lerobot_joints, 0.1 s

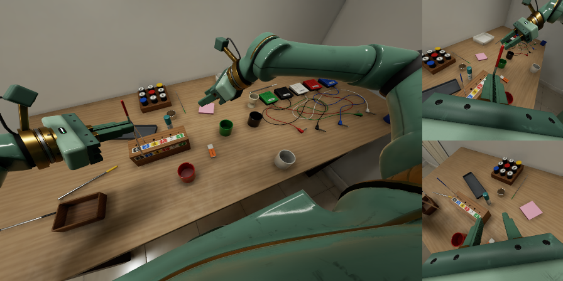R joints 95 62 -84 126 87 -58 40, 506 -149 1020, 50 51 -70, 72 -70 0, 42. L joints 41 45 -27 139 88 -72 22, 433 80 1054, 42 -79 -44, -89 -46 -3, 3. Torso joints 287. Base. Camera 154 -27 1312, 53 -21 -82, -37 -93 0
{"right_j1.pos": 94.6, "right_j2.pos": 61.7, "right_j3.pos": -84.3, "right_j4.pos": 126.3, "right_j5.pos": 87.3, "right_j6.pos": -58.4, "right_j7.pos": 40.1, "right_grip.pos": 39, "left_j1.pos": 41.4, "left_j2.pos": 45.2, "left_j3.pos": -27.3, "left_j4.pos": 138.8, "left_j5.pos": 88.0, "left_j6.pos": -72.1, "left_j7.pos": 22.1, "left_grip.pos": 3, "t1.pos": 287.3, "forward.pos": 0.0, "left.pos": 0.0, "turn_left.pos": 0.0}

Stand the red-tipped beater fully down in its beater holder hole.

{"right_j1.pos": 94.6, "right_j2.pos": 61.7, "right_j3.pos": -84.3, "right_j4.pos": 126.4, "right_j5.pos": 87.3, "right_j6.pos": -58.3, "right_j7.pos": 40.1, "right_grip.pos": 39, "left_j1.pos": 39.4, "left_j2.pos": 34.7, "left_j3.pos": -29.6, "left_j4.pos": 132.0, "left_j5.pos": 77.2, "left_j6.pos": -66.0, "left_j7.pos": 17.7, "left_grip.pos": 0, "t1.pos": 287.3, "forward.pos": 0.0, "left.pos": -0.1, "turn_left.pos": 0.0}
